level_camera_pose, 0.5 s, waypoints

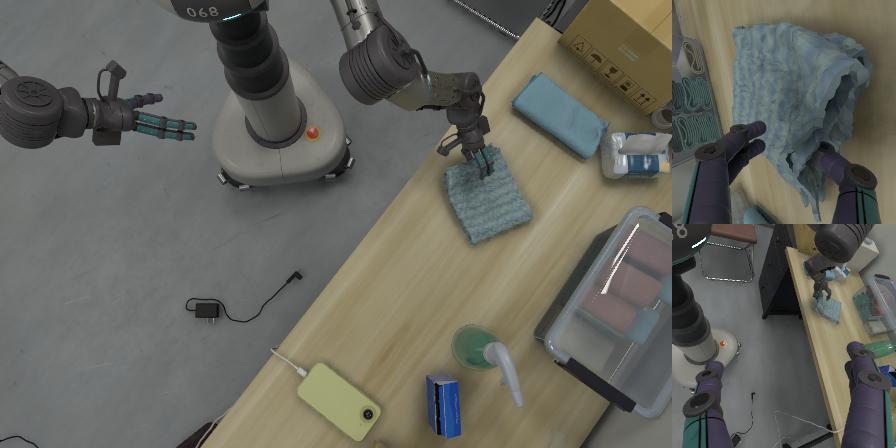R -240 670 258, 71 66 24, 62 -43 -65, 83, tips 0 -50 96, 8 49 97, -8 49 97. L 251 967 257, 36 70 -62, -36 72 60, 26, tips 0 19 96, 8 -18 97, -8 -18 97. Camera 1755, -2 99 16, 100 2 0
R440668314571566524562457435083t500500500i500500500m500500500 L563742314536570438464572560026t500500500i500500500m500500500

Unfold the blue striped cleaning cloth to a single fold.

L564742313533576444461564565025
